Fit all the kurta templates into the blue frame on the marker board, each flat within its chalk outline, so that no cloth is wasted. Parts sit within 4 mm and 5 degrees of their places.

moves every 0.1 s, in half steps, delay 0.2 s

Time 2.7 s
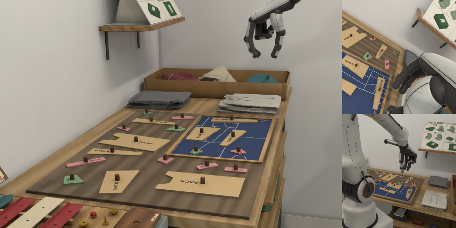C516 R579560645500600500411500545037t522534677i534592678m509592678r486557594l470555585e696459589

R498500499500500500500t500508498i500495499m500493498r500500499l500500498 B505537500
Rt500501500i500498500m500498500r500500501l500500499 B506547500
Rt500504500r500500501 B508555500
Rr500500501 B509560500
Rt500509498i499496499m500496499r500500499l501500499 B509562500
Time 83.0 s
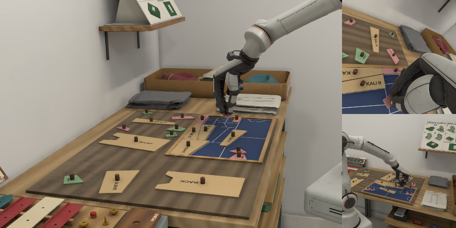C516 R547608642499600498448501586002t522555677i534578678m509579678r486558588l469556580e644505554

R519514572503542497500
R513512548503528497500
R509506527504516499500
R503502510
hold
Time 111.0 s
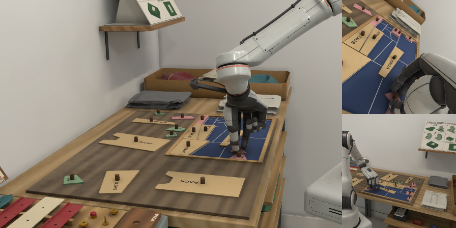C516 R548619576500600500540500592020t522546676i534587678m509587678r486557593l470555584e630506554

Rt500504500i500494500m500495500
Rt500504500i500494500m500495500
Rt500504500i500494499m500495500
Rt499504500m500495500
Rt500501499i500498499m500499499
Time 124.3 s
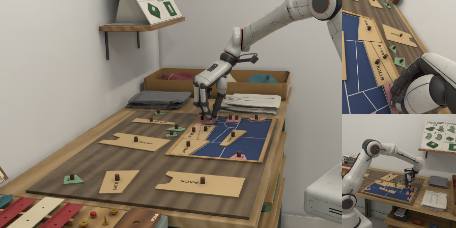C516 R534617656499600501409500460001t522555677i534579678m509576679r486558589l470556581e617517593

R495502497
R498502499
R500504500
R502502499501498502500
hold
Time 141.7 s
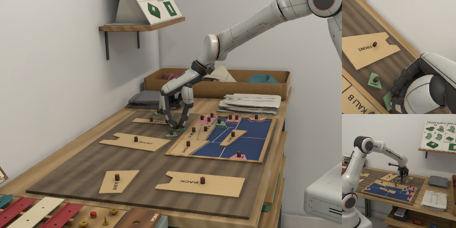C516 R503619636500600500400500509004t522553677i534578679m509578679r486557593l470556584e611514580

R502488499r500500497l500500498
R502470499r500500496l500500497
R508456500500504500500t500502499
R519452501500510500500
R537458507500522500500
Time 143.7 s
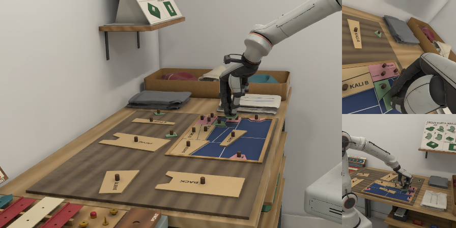C516 R551611646498600500461499592003t522553676i534577678m509577678r486557590l470556581e642505555

R502500499499500498500
hold
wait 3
R502502499
hold
hold
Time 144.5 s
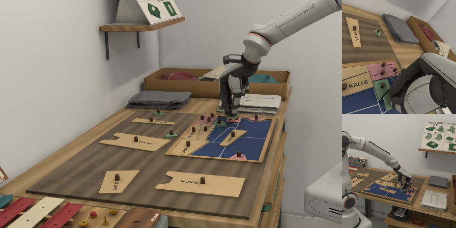C516 R551611646500600500461500592003t522553676i534577678m509577678r486557590l470556581e641505556

R500498500
hold
hold
R501506498499500498500
R501516498501500498500
R501522498501500498500
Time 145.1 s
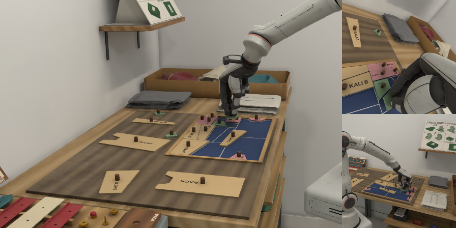C516 R551611646500600500461500592003t522553676i534577678m509577678r486557590l470556581e641505556

R502522499
R502518499
R502514499
R502510499
R500506500
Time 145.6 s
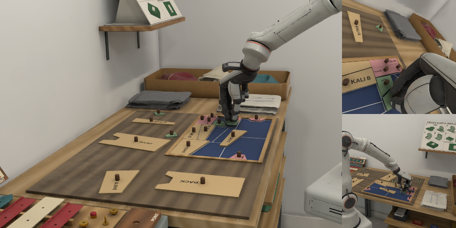C516 R552617646502600501461500592003t522553676i534577678m509577678r486557590l470556581e639505557

R501504502
R499502502
R501504502500498500500
hold
R502502499
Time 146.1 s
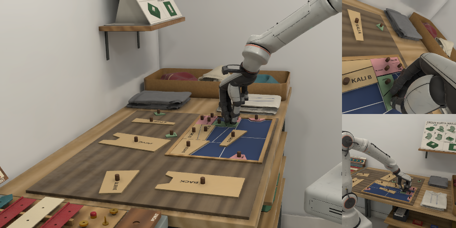C516 R551619646502600501461500592003t522553676i534577678m509577678r486557590l470556581e638505558

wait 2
Rt501501500m500499499r500501499l501500499
Rt500501500m500499500r500500499l500500499
Rt500499500i500501500m500501500r500499500l500500501
Rt500499500r500500501l500500501
Rt500498500i500502500m500503500
Rt500497500i500503500m500503500
Rt500494500i500506500m500506500
Rt500491500i500508500m500508500r500500502l500500502
Rt500491500r500500503
Rt500492500l500500502
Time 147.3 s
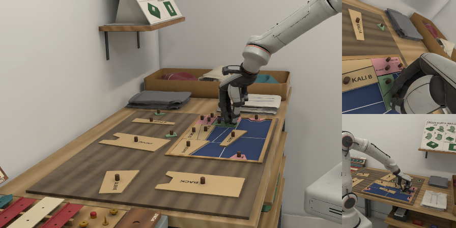C516 R551619646502600501460500592009t522551676i534581678m509581678r486557590l469556581e638505559

Rr499500502l501499502
Rt500498501
R502496499t500502500i499499500m500499500
R502488499t500504500r500500498l500501498
R500482500r500500497l500501497
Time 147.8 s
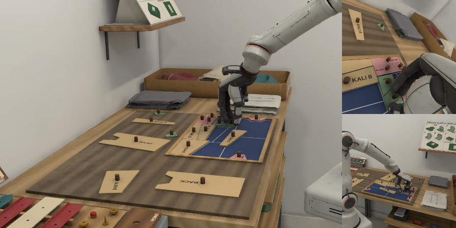C516 R551619646502600501460500592025t521541676i534587678m509587678r486557593l470555584e638505559

R500474500r500501496
R500470500t500502500i500501500m500501500r500500502l501499502
R490464494500496500500t500501500i500499500m500500499r500500502l501499502
R476464486500490500500t500500501i501501500m500501500r500499503l500500502
R445470473498476501500t500501500i500499500m500499500r500500501
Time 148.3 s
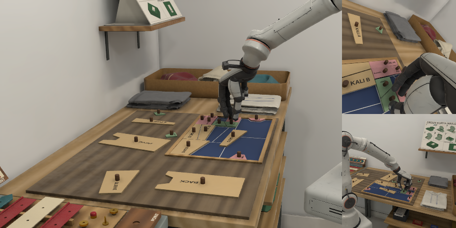C516 R551614646501600501460500592021t522545676i533586678m509586678r486558591l470556582e640505557

R417484458499464502500i500501500m500501500
R398492450499458502500
R393498447499456502500m500501500
R391502448499456502500
R393508447499456502500
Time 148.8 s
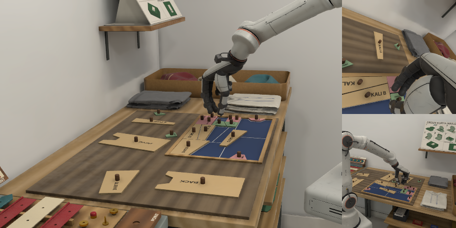C516 R534608637501600501439500579020t522546676i533587678m509587677r486557593l469556584e637505559

R391514446499456502500
R398518448497458505500
R421516461497468505500
R450512476499480504500
R478506487499490504500
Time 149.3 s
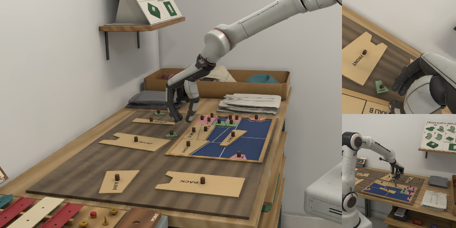C516 R505611623502600501413501549020t522546676i533587678m509588678r486557594l469556584e621508566

R495502495
hold
hold
hold
hold
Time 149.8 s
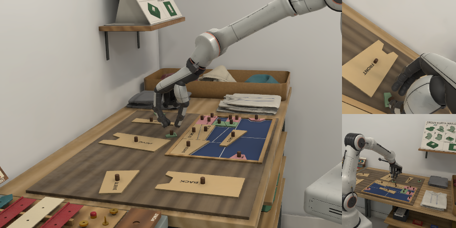C516 R498613619500600500408500540020t522546676i533587678m509588678r486557594l469556584e617509568

hold
R502496501
hold
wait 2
R502506499
R502514499
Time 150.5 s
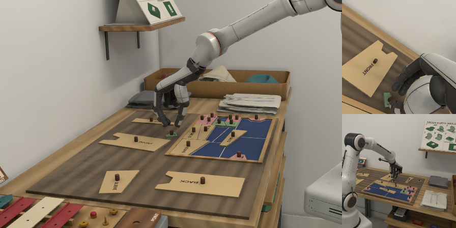C516 R498613620500600500408500540020t522546676i533587678m509588678r486557594l469556584e617509568

R502520499
R502522499
R502520499
R504514499
hold
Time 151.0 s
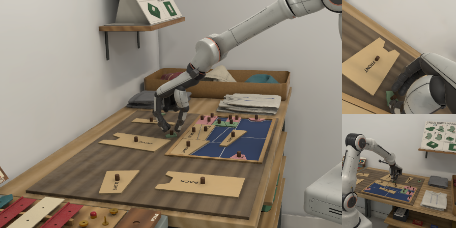C516 R498617620500600500408500540020t522546676i533587678m509588678r486557594l469556584e615510569

hold
hold
Rt499504500i500496500m500495500
hold
Ri500495500m500495500
Rt500503500i500495500m500495500
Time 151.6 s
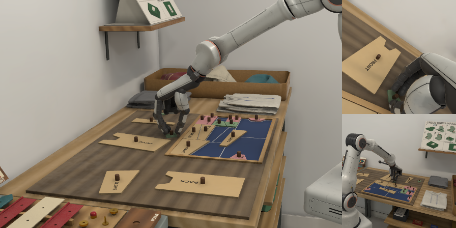C516 R498619619500600500408500540019t522547676i533587678m509587678r486557594l469556584e615510569

Rt500503500i500495500m500495500
Rt500503500i500495500m500495500
Rt500503500i500495500m500495500
Rt500504500i500495500m500495500
Rt500501499i500499499m500499499
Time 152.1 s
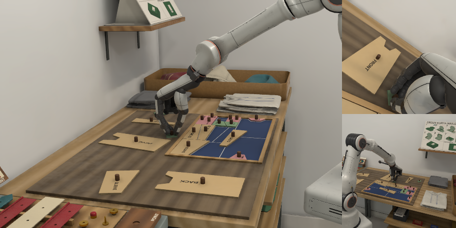C516 R498619619500600500408500540005t521552676i533579678m509578678r486557594l469556584e615510569

Rr500500498l501500498
R502490499r500501497l501500497
R502472499t500502500r500501496
R508456506500502500500l500500498
R521450517500506500500
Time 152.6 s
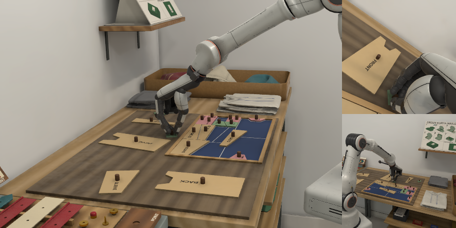C516 R498618619500600500408500540003t521552676i534577678m509577678r486557592l470556583e615510569

R544460534500512500500r500500499
R569474556500518500500
R587488572500524500500
R595494580500528500500
R597500580499528498500
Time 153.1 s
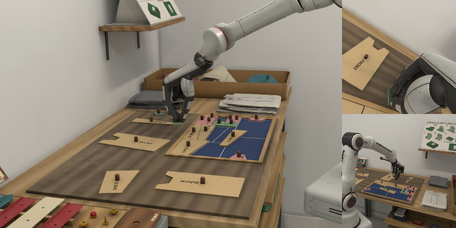C516 R506608627500600500412499548003t521553676i534577678m509577678r486558589l469556581e623508567

R598504582499528498500
R595510580501528498500
R593512577501528498500
R581514564501524498500
R555510544501516498500
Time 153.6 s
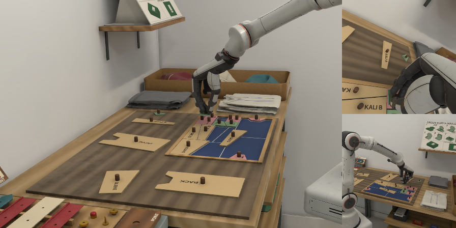C516 R531609648498600499427499569003t521553676i534577678m509577678r486558589l469556581e631506565

R531508525
R511504512503504497500
R502500501
hold
hold
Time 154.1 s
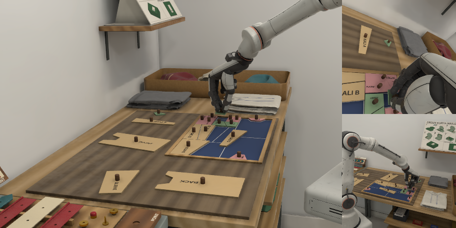C516 R544611659499600500437500578003t521553676i534577678m509577678r486558589l469556581e633506566

R499508502498496494500
R499518504496494491500
R499522504496496491500
R499520504497498495500
R500516500
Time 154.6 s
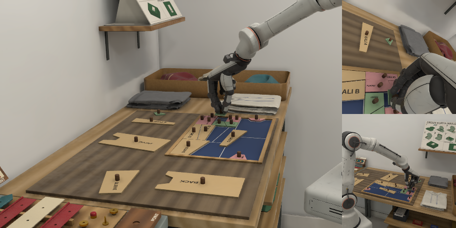C516 R544613659503600499436503576003t521553676i534577678m509577678r486558589l469556581e631506568

R502512499
R502508499
R501506498
R503504497501498502500
R503502497
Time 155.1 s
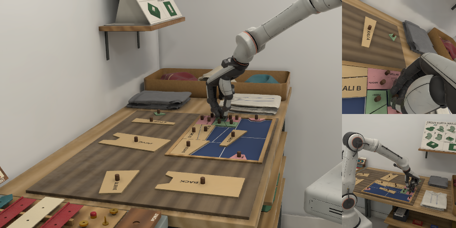C516 R544618660506600497435506576003t521553676i534577678m509577678r486558589l469556581e628507570

R501502498500498500500
hold
hold
R502498499
hold
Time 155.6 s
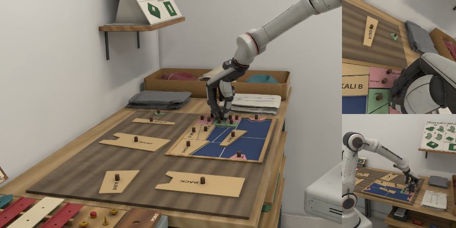C516 R544619659506600497434506575003t521553676i534577678m509577678r486558589l469556581e629507570

hold
Rt500501500
Rt499500500m500499500
Rt500499500i500501500m500501500
Rt500498500i500502500m500502500
Rt500497500i500503500m500503500
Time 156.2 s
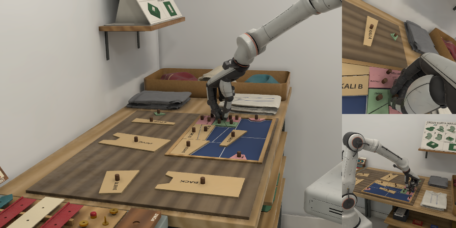C516 R544619659506600497434506575003t521553677i534577678m509577678r486558589l469556581e629507570

Rt500497500i500504500m500504500
Rt500495500i500507500m500508500r500500502l500500502
Ri500506500r500500503
Ri500505500l500500503
Rr500500503l501500502
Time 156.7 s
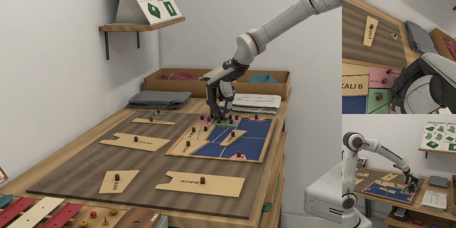C516 R544619659506600497434506575012t521549677i534582677m509582678r486558589l469556581e629507570

Rr500499502
R502496499
R502490499
R502484499
R502478499
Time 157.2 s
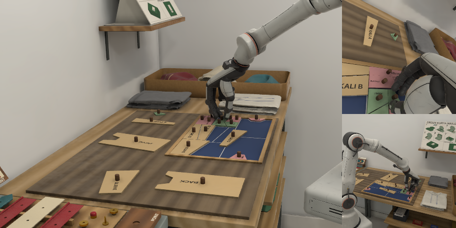C516 R544618659506600497434506575020t521546677i534587677m509587678r486557594l470556584e629507570

R502472499
R494466502
R482464509501498502500
R459470519501496504500
R432480532502492506500
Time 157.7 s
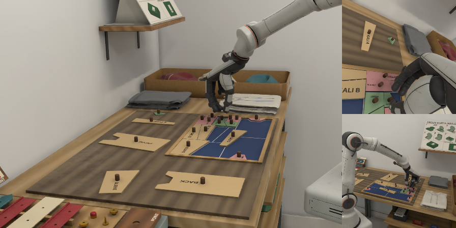C516 R543611660505600497434505575020t521546677i534587677m509587678r486557594l470556584e630507569

R414492541503490505500i500500501
R407496547504490507500
R404498546502488506500
R405498548501488504500
R403500548503490503500
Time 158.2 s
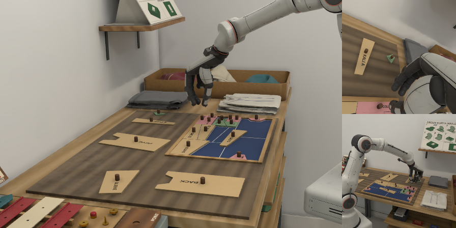C516 R522608670502600499428502569020t521546677i534587678m509587678r486557594l470556584e619511579

R401504549503490503500
R404510546501490504500
R406516545501490504500
R421518539503490503500
R447514526503494503500
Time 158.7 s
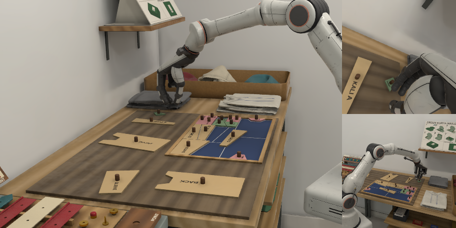C516 R495610682502600499421502561020t521546677i534587678m509587678r486557594l470556584e600526595

R472506513
R491500504
R501498502501500504500
hold
R502498499
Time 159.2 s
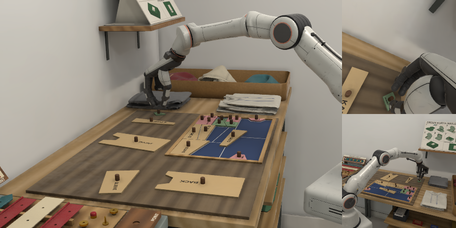C516 R485613687501600500419501558020t521546677i534587678m509587678r486557594l470556584e591538603

R502502499
R502510499
R502518499
R500522500
R500520500
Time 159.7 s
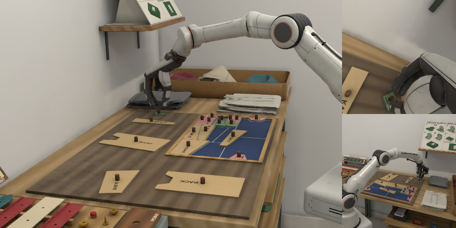C516 R485614687500600500419500558020t521546677i534587678m509587678r486557594l470556584e591538603

R502516499
hold
R501502498
R502498499
hold
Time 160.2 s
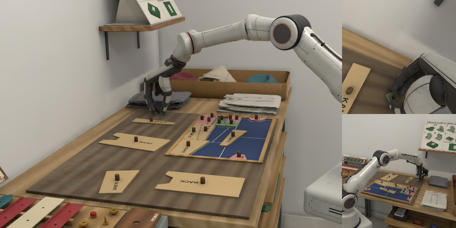C516 R485619687500600500419500558020t521546677i534587678m509587678r486557594l470556584e591539603

hold
Rt500505500i500494500m500495500
hold
Rt500505500i500493499m500495500
Rt500505500i500493499m500495500
Rt500504500i500494500m500495500
Rt500505500m500495500
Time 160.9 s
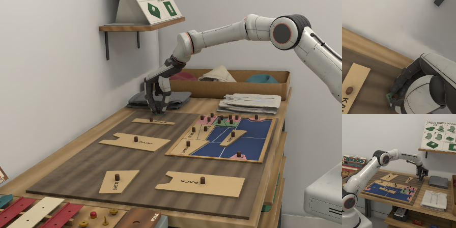C516 R485619688500600500419500558010t521551677i534581678m509582678r486557594l470556584e591539603

Rt500500499i499500500m500495500
Rt500503499i499498499m500499499
R502488499r500501498l500500498
R501472498r500501497l500500497
R505454497500504500500r500501496
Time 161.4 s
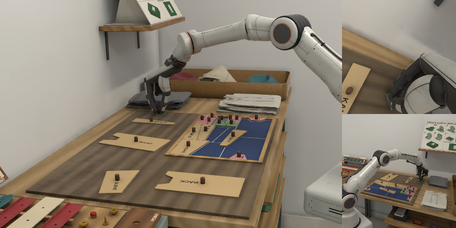C516 R485619688500600500419500558003t521552677i533577678m509577678r486557594l470556584e591539603

R513450495500510500500
R525456491500522500500
R538474486500538500500
R549486483500550500500
R553494480499554498500
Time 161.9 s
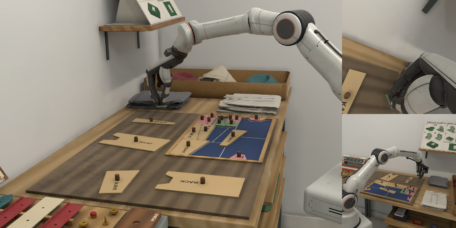C516 R487609687500600500424500565003t521554677i534577678m509578678r486558590l470556581e593534600

R553498480499554498500
R553500480501554498500
R555500480501554498500r500500499l501501499
R555498481501554496500
R555500481499554496500
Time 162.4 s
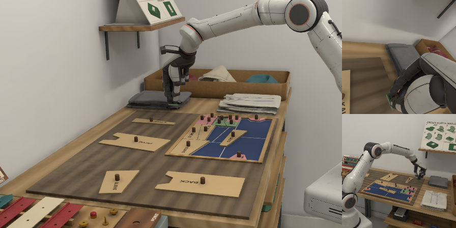C516 R501608682498600500463500593003t521554677i534577678m509578678r486558590l470556581e599524590

R553500480499554496500
R555502480499556496500
R553500480499554496500
R553500482497554497500
R553500482498556499500
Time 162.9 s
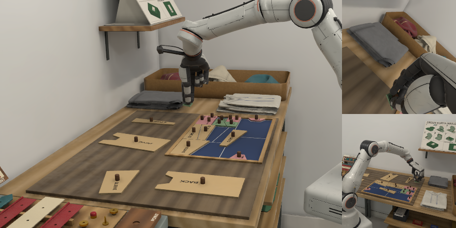C516 R515608677499600501513500599003t521554677i534577678m509578678r486558589l470557580e600521585

R553500480498556499500
R555502480497556497500
R555504480497554497500
R555508480497554497500
R553510482497552497500
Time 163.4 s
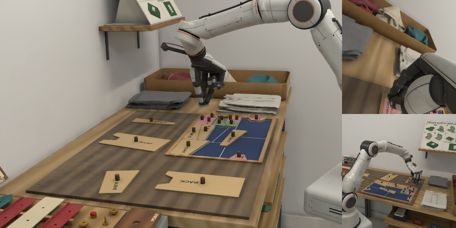C516 R529607672498600501560501580003t521554677i534577678m509578678r486558589l470557580e598522585

R551514482497552497500
R545514484498546499500
R530512488498532499500
R517508494498516499500
R508504498499506498500
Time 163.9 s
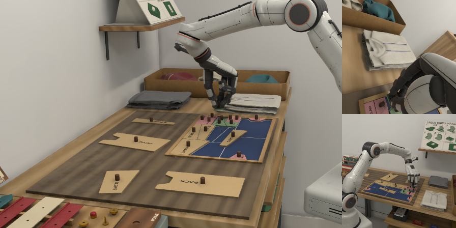C516 R542610668499600501590501543003t521554677i534577678m509578678r486558589l470557580e597524588

hold
hold
R501510498
R501518498
R501522498
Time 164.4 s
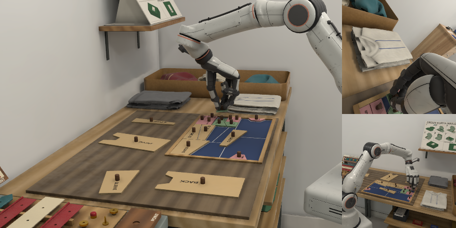C516 R544611667500600501593500536003t521554677i534577678m509578678r486558589l470557580e597525589

R502520499
R502518499
R502512499
R502508499
R502506499500498500500
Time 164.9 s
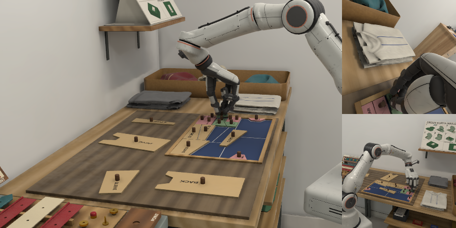C516 R544617667500600500593500537003t521554677i534577678m509578678r486558589l470557580e596526590

R502502499500496500500
R502500499500496500500
R502502499
R502504499
R502502499
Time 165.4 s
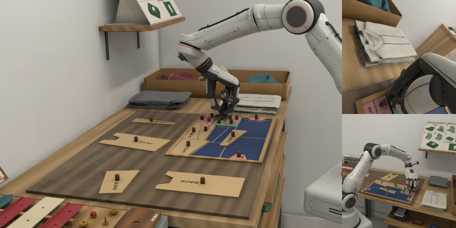C516 R544618667500600500592500539003t521554677i534577678m509578678r486558589l470557580e596526590

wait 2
Rt500501500i500499500
Rt500501500i500501500m500500501
Rt500499500m500501500
R502500499t500498500i500502500m500502500
Rt500497500i500503500m500503500
Rt500497500i500503500m500504500
Rt500494500i500511500m500507500r500500502l500499502
Ri500512500r500500503
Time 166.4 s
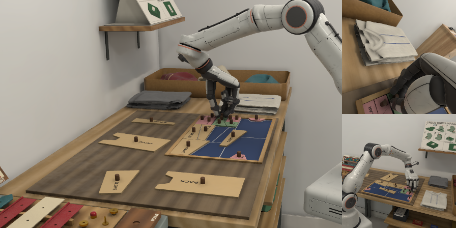C516 R544619667500600500592500539007t521551677i534578678m509581678r486558589l470557580e596526590

Rt501497500i500511500l500500503
Rt501499500i500506500r499500503l500500502
Ri500499500r500499502l500500502
R502496499i500496500r500499502
R502490499
